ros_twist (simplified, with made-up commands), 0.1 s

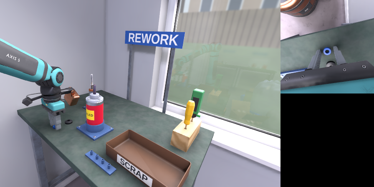R 384 486 795, 0 0 -100, -42 91 0, 40. Camera 415 -178 1168, 49 81 -32, 87 -49 9

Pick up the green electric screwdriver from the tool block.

twist: {linear: {x: 0.003, y: -0.001, z: 0.161}, angular: {x: 0.00, y: 0.00, z: 0.26}}
gripper: {position: 0.040}
